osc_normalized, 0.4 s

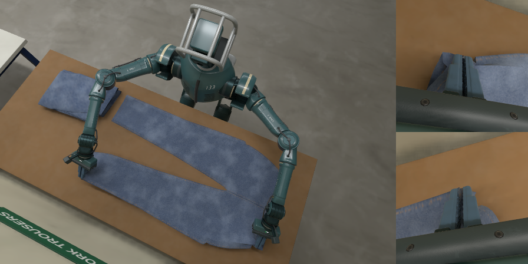R 740 -360 94, 74 -5 -67, -5 -100 2, 6. L 678 546 82, 75 7 -66, 9 -100 -1, 3. Base. Camera 633 221 1181, -29 -13 -95, -41 91 0

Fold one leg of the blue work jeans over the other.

[-0.185, 0.005, 0.313, -0.001, -0.107, 0.025, 0.87, -0.145, 0.000, 0.235, 0.004, -0.094, -0.047, 0.99, 0.000, 0.000, 0.000]
